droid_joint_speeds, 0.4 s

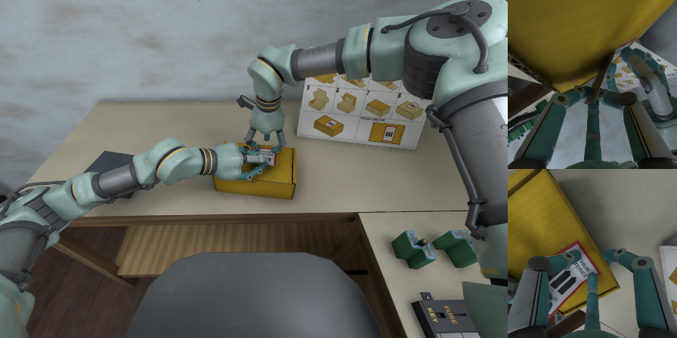R joints 110 9 -121 80 -94 77 -70, 581 -36 92, 14 -2 -99, 37 -93 7, 39, tips 0 -27 146, 24 14 146, -24 14 146. L joints 58 39 -67 124 -144 51 88, 492 -23 109, 42 -79 -44, 91 39 16, 0, tips 0 7 145, 6 -3 147, -6 -1 147. Torso joints 283. Base. Head 0 48. Camera 104 1 516, 67 0 -75, 0 -100 0

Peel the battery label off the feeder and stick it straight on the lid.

[0.00, 0.00, 0.00, -0.01, 0.00, 0.00, -0.01, 0.72, 0.000, 0.000, 0.000, 0.000, 0.000, 0.000, 0.000, 0.000, 0.000, 0.00, 0.00, 0.00, 0.00, 0.00, 0.00, 0.00, 0.85, 0.000, -0.015, -0.011, -0.016, 0.008, -0.017, 0.016, 0.009, -0.018, 0.000, 0.000, 0.000, 0.000, 0.00, 0.00]
